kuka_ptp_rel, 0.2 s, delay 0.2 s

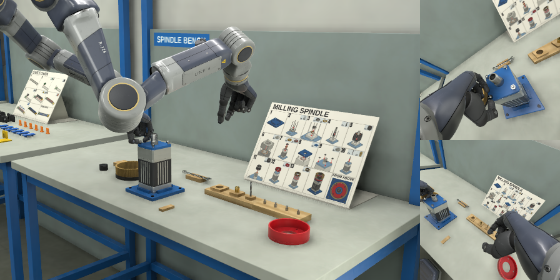R joints 77 40 -55 88 68 -84 -21, 465 -349 1153, -8 33 -94, 96 26 1, 12, tips 15 28 125, 15 66 125, 6 44 74, -10 40 66, -21 39 60. L joints 20 55 -107 85 16 -74 98, 478 34 1011, 0 0 -100, -98 -18 0, 11, tips 18 -30 106, 17 -67 108, 6 -44 71, -10 -41 63, -22 -40 57. Torso joints 842. Base. Camera -478 -1222 1382, 70 68 -22, 70 -71 1

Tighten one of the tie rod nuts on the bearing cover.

R: PTP_REL {A1 -0.02, A2 -0.12, A3 -0.09, A4 -0.03, A5 -0.12, A6 0.12, A7 -0.05}
R: GRIP(11.1)
L: PTP_REL {A1 -8.79, A2 -1.70, A3 9.37, A4 -8.79, A5 2.69, A6 -9.64, A7 11.17}
L: GRIP(9.2)
L: SET_ring({ring_x 0.0, ring_y 0.1, ring_z 1.0})
SET_torso({t1 1.1})
